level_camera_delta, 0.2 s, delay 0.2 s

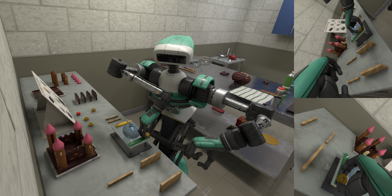R 44 569 713, -2 100 1, -82 -1 -57, 20, tips 15 32 123, 24 65 125, 6 69 126, -10 40 63, -21 39 57. L 197 471 440, -35 91 -23, 80 16 -57, 16, tips 17 -26 107, 17 -69 108, 6 -44 74, -10 -40 66, -21 -39 60. Base. Camera 658, 3 45 89, 100 -7 0

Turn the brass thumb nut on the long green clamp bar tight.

R501498500500519500485t506539480i497479492m499475488r500500496l500500497 L500500500500500500499t500501500i500500500m500500500r500500500l500500499 B500500500
